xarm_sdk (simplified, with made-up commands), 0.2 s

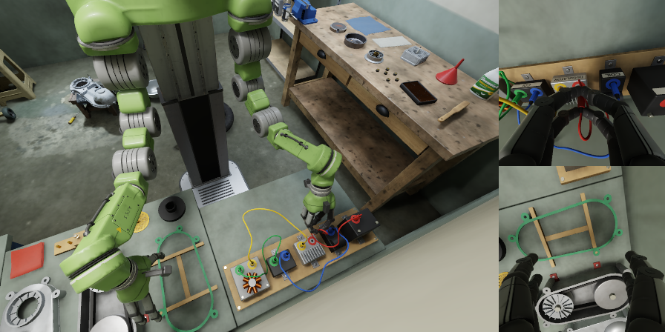R 611 -301 159, 7 5 -100, 97 -23 6, 126, tips 18 -74 147, 18 74 147, -18 74 147, -18 -74 147. L 633 212 110, 41 -7 -91, 17 99 0, 0, tips 18 4 146, 18 -6 147, -18 -9 146, -18 8 146. Base. Camera 763 -110 830, -50 24 -83, 40 92 3
right.set_servo_cartesian([611.4, -300.9, 159.4, 176.6, -3.8, 76.7])
right.set_gripper_position(850)
right.move_thumb(18.4, -73.8, 146.7)
right.move_index(18.4, 73.7, 146.7)
right.move_middle(-18.4, 73.7, 146.7)
right.move_ring(-18.4, -73.7, 146.7)
left.set_servo_cartesian([633.1, 211.7, 109.6, -179.9, 24.8, 170.5])
left.set_gripper_position(0)
left.move_thumb(18.4, 3.6, 146.5)
left.move_index(18.4, -6.0, 147.3)
left.move_middle(-18.4, -9.1, 146.1)
left.move_ring(-18.4, 7.8, 146.4)
base.move(0.0, 0.0, 0.0)

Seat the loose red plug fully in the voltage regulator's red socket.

right.set_servo_cartesian([611.1, -300.8, 159.7, 176.5, -3.7, 76.8])
left.set_servo_cartesian([616.0, 225.4, 115.8, -179.9, 24.7, 163.0])
left.move_thumb(18.4, -19.4, 132.5)
left.move_index(18.4, 28.0, 124.3)
left.move_middle(-18.4, 22.9, 127.1)
left.move_ring(-18.4, -24.2, 126.4)
base.move(0.1, 0.0, 0.0)
